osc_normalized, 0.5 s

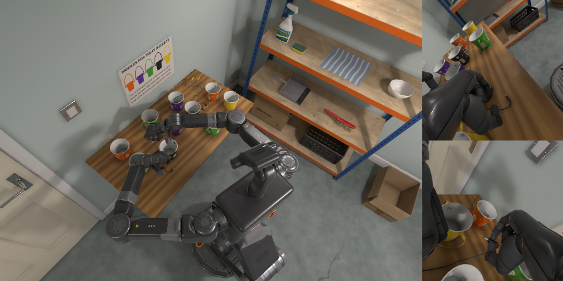R 600 159 984, 11 13 -98, 63 76 17, 0, tips 18 36 106, 19 54 108, 6 45 63, -11 43 56, -22 42 51. L 445 180 934, -5 -2 -100, -27 96 0, 11, tips 18 -28 106, 17 -66 108, 6 -44 74, -10 -41 66, -21 -40 59. Base. Camera -107 375 2143, 38 -36 -85, -60 -80 7

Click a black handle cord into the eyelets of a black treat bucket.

[0.000, 0.000, 0.000, 0.000, 0.000, 0.000, 1.00, 0.004, 0.000, 0.006, 0.002, -0.002, -0.007, 0.000, 0.000, 0.000, 0.000, 0.000, 0.000, 0.000, 0.000, 0.000, 0.016, -0.051, -0.028, 0.005, 0.004, 0.544, 0.78, 0.000, 0.000, 0.000, 0.000, 0.000, 0.000, 0.000, 0.000, 0.000, 0.000, 0.000, 0.000, 0.000, 0.000, 0.000, 0.000, 0.000, 0.000]
